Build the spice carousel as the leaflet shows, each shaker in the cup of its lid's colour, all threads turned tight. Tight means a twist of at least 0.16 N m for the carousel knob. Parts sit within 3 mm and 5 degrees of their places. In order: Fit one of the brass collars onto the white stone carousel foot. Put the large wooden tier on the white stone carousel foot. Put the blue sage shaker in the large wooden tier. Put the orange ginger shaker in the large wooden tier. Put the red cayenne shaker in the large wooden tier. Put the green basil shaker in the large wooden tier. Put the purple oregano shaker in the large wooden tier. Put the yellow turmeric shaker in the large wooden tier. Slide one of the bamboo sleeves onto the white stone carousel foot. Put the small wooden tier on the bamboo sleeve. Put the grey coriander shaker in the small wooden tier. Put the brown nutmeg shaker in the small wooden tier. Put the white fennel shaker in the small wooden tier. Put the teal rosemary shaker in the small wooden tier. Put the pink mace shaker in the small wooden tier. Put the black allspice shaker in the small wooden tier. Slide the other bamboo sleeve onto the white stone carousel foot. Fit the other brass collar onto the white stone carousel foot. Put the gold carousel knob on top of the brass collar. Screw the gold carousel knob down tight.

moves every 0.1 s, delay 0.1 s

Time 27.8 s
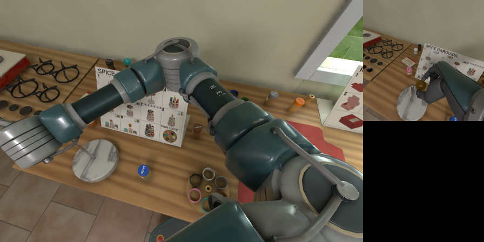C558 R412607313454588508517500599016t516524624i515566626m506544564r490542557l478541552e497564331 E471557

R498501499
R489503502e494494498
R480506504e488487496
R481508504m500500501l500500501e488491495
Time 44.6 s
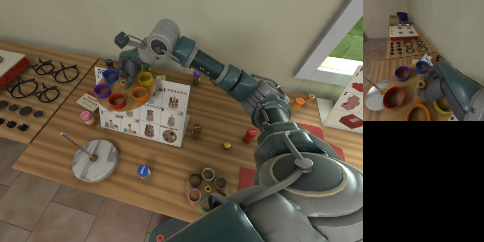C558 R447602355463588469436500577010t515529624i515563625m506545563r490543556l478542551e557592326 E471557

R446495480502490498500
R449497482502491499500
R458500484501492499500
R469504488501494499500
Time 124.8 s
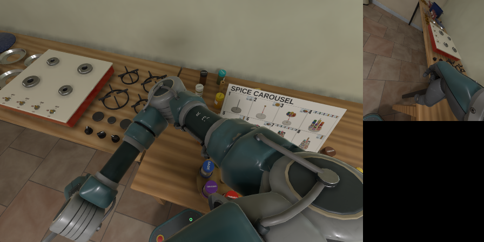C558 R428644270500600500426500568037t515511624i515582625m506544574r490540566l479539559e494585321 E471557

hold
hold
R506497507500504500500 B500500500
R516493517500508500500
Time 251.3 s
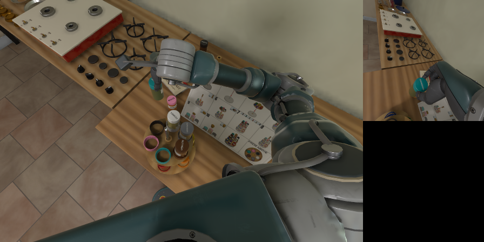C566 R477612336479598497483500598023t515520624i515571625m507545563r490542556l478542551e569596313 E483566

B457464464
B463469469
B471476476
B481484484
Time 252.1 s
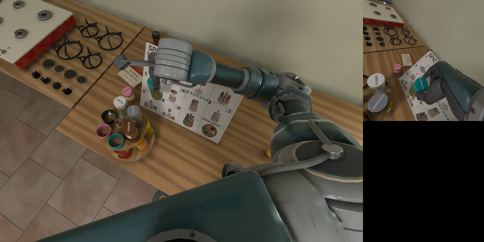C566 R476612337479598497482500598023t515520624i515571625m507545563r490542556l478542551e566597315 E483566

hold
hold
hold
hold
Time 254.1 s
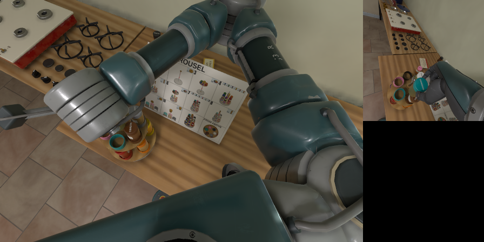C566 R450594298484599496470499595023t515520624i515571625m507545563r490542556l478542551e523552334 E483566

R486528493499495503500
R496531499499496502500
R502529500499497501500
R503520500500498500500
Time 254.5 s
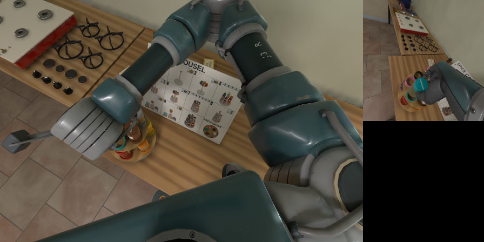C566 R443606293481598493464500593023t515520624i515571625m507545563r490542556l478542551e518552333 E483566

R501512499t502520496i502482496r500501500
R499505499
hold
hold
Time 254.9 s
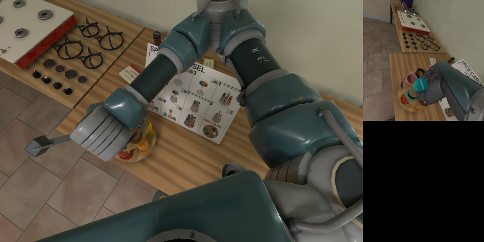C566 R444613294481598492462500592023t515521624i514572625m507545563r490543556l478542551e519555333 E483566

hold
hold
R502504498
R503507498
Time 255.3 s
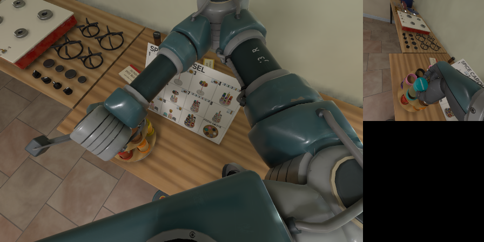C566 R444613294481598492462500593022t515521625i514572625m507545563r490543556l478542551e519555333 E483566

R503509498
R501510499
R500512498
R499513498
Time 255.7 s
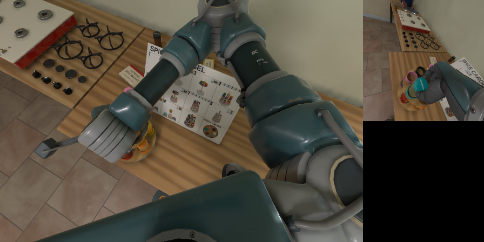C566 R445617294481598492462500593022t515521625i514572625m507545563r490543556l478542551e520557333 E483566

R499512498
R499509499
R499505499
Rt501518495
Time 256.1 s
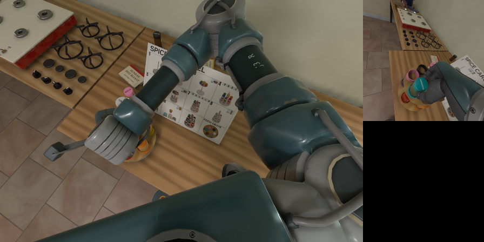C566 R445622293481598492462500593022t515521625i514572625m507545563r490543556l478542551e520560333 E483566

hold
hold
Rt500509498i502490498
R499500498500501500500t500500501i500499500
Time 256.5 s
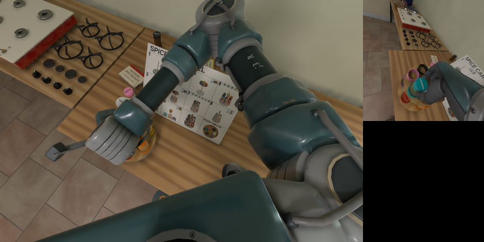C566 R445622294481598492462500593022t515521624i514572625m507545563r490543556l478542551e520561333 E483566

Rt500499500i500501500
Rt500499500i499502500
R500500499t500499500i500502500
R500499499t500498500i500503500
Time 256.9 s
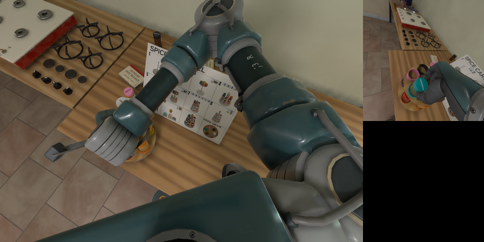C566 R445622293480598492463500593026t515519625i514574626m507545563r490543556l478542551e519561333 E483566

R500493499t500493500i500507500m500499504r500498503l501498502
R499487499i501506500m500498507r500497504l500499502
R499487499t500496500m500498507r500498506l501498506
R499489499t500499500i501501500m500500506l500500504
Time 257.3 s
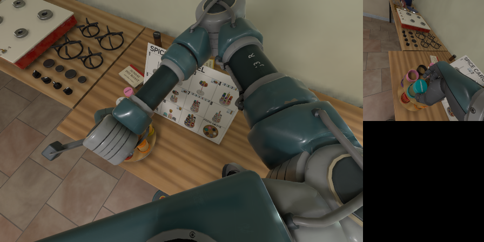C566 R445619293480598492463500593034t515513625i514580626m507544567r490541559l478541553e520559333 E483566

R497485502500498499500t500499500i500501500m500500505l500499502
R494480508500496499500r500500502l500500502
R494481518501492499500i500501500r500500502
R498488528502490498500r500500502
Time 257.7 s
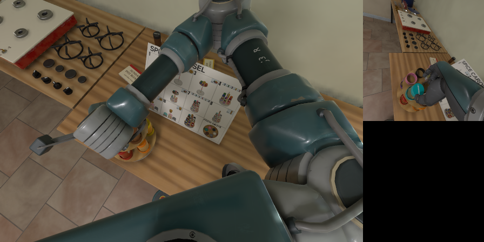C566 R444613295481598492460500592036t515512625i515581626m507543574r490540563l478540557e521554334 E483566

R509495536502490497500r500500502l500500502
R519500539502491497500
R517503537502494498500l501500501
R507504533502497498500l501499501
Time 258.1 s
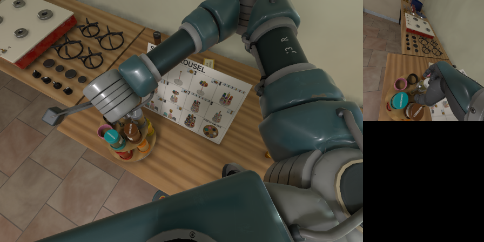C566 R447610310486599492448500585036t515512625i515582626m507543574r490540565l478540559e537548335 E483566

R489505529501499497500
R473505527501500497500
R461507525502500497500
R459511524502501497500
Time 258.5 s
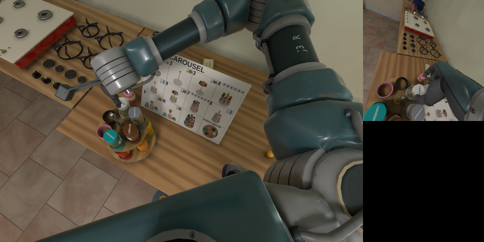C566 R443612323490599493445501584036t515512625i515582626m507543574r490540566l479539560e538547335 E483566

R467518524502501498500
R479525525503500498500
R493532527503499498500
R503538529502498498500
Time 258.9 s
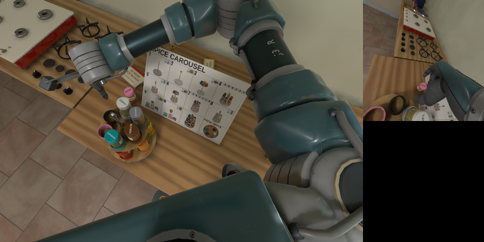C566 R431620334494600496445501584036t515512625i515582626m507543574r490540566l479539560e526551335 E483566

R510540530502498498500
R514540531502497498500
R514539531502497498500
R513538530502497498500
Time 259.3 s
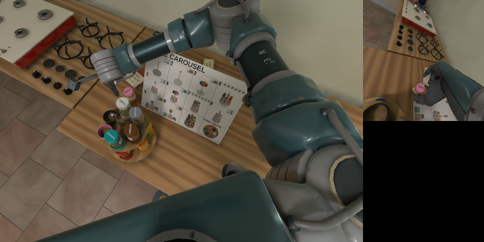C566 R433636347498600498442501582036t515512625i515582626m507543574r490540566l479539560e527559334 E483566

R509533523
R505527515501499500500
R502519507501499500500
R501511502
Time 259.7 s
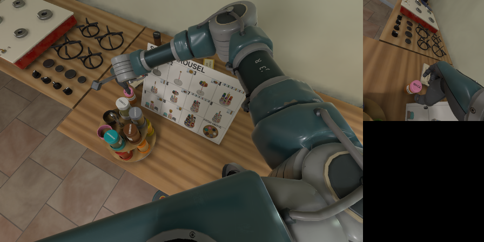C566 R438651358500600499440501580036t515512625i515582626m507543574r490540566l479539560e528566333 E483566

R500505499
hold
hold
hold
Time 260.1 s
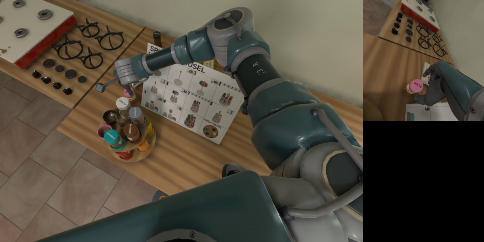C566 R438654359500600500439500580036t515511625i515582626m507543574r490540566l479539560e528568333 E483566

hold
R499505501
R498511503t500502500i500497500
R499515502t500504500i500495500
R499514500t500504500i500495500
R499511499t500504500i500495500
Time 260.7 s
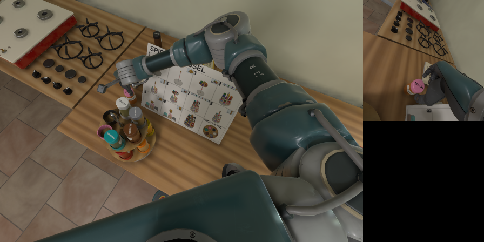C566 R438658360500600500439500580033t515513625i515579626m507543574r490540566l479539560e527570332 E483566

R499508499t500504500i500494500
R500504499t500504500i500494500
Rt500504500i500494500
Rt500501500i500499500
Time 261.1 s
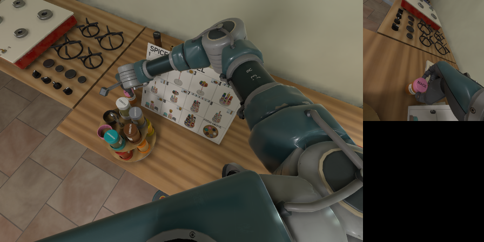C566 R437661360500600500439500580026t515518625i515573626m507543574r490540566l479539560e526573331 E483566

Rt501507499i501493499m500500499l500500499
Rt501514497i502486496m500500497r500500497l500500497
Rt501520496i502480495l501500497
Rt501519496m500500497r500500497
Rt501520496m500500497r500500497l501501497
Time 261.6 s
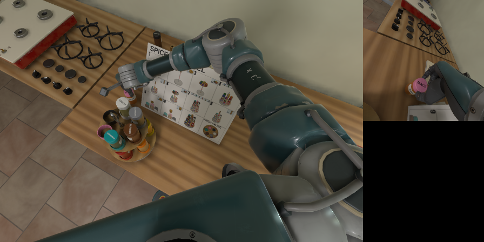C566 R438661360500600500439500580023t515519624i515571625m507543572r490540564l479539558e526573331 E483566

Ri503481495m500500497
Rm500500497r500500497l500500498
Rm500500497r500501497l500500498
R500499499
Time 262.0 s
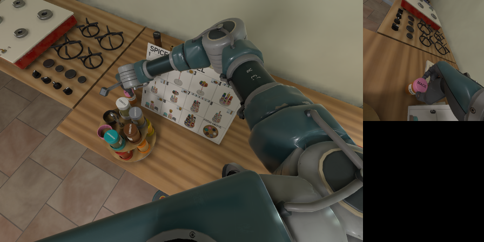C566 R438661360500600500439500580023t515519625i515570625m507543568r490540561l479540555e526573331 E483566

Rm500500497r500501497l500501498
hold
hold
R499494499m500501498r500501499l500501499
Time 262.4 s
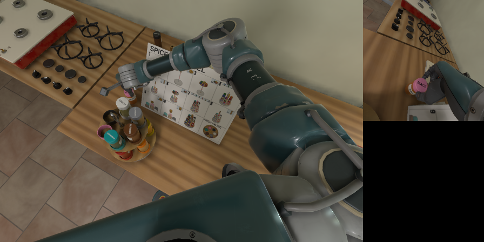C566 R438661360500600500439500580023t515519625i515570625m507543564r490541557l478540552e526573331 E483566

R500490499
R500490499
R500491498m500501500r499501499l500501499
R498481495500498500500
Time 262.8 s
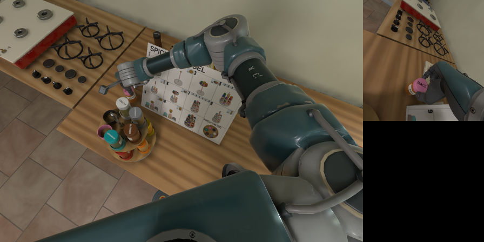C566 R438659360500600500439500580023t515519625i515570625m507544563r490542556l478541551e527571332 E483566

R497470491500494500500
R496464484500489500500
R495463478500484500500
R494462474500481500500
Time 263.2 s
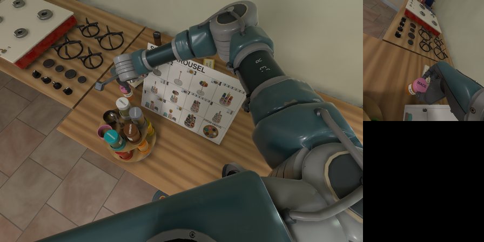C566 R437648357500600500433500574023t515519625i515570625m507545563r489542556l478542551e529564333 E483566

R494461474500481499500
R494461474500481499500
R494461474500481500500
R494461474500481500500
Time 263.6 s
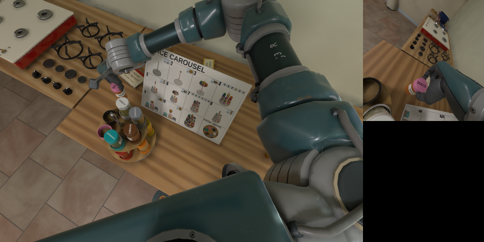C566 R435632347500600500415500553023t515519625i515570625m507545563r489542556l478542551e532551335 E483566

R494462473500481500500
R494465469500481500500
R494469465500481500500
R493475457500482500500
